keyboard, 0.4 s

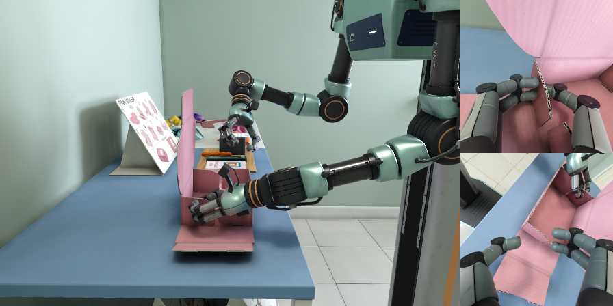R 35 240 1016, 0 78 -63, -79 -39 -48, 43, tips 0 -31 129, 12 30 131, -12 29 130. L -84 323 757, -87 35 35, 32 -14 94, 0, tips 0 11 130, 12 -5 127, -12 -6 131. Base. Camera 373, 0 24 97, 100 0 0

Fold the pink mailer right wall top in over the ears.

R> a17 f11 w29 i6 q16 j13
